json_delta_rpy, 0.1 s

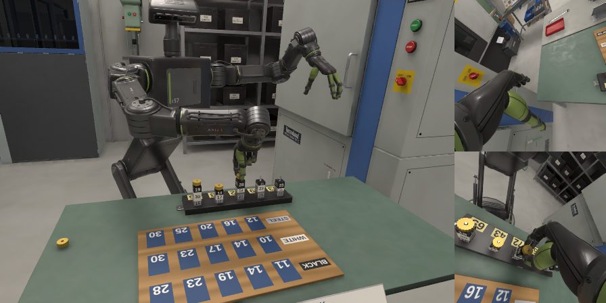R 467 -62 111, 0 0 -100, -79 61 0, 19, tips 15 30 124, 24 64 125, 6 64 125, -10 40 65, -21 39 59. L 501 330 336, 0 0 -100, -100 0 0, 96, tips 15 12 123, 21 -106 124, 4 -106 125, -13 -107 122, -28 -104 102. Base. Camera 994 -674 480, -65 68 -34, 71 70 3

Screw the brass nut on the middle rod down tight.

{"right": {"position": {"x": -0.3, "y": -0.6, "z": -0.4}, "rotation": {"roll": -0.1, "pitch": 0.0, "yaw": -11.8}, "grip": 0.03, "ring": {"ring_x": 0.0, "ring_y": 0.0, "ring_z": -1.3}, "little": {"little_x": 0.5, "little_y": -0.2, "little_z": -1.3}}}
